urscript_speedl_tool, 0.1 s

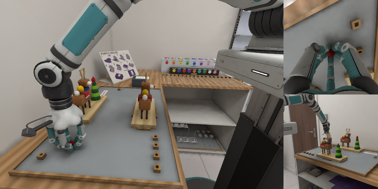R -237 342 357, 1 100 0, -18 0 98, 18, tips 0 -16 147, 17 -5 147, 10 15 147, -10 14 147, -15 -5 148. Base. Camera 1249, 1 39 92, 100 -3 0

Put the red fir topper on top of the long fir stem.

speedl(in_tool([-0.021, 0.145, -0.108, 0.00, 0.00, 0.00]), a=5)
rq_move(252)
set_thumb([0.000, 0.010, -0.002])
set_index([-0.016, 0.006, -0.007])
set_middle([-0.007, -0.017, -0.011])
set_ring([0.011, -0.015, -0.009])
set_little([0.015, 0.006, -0.009])
set_base([0.000, 0.000, 0.00])
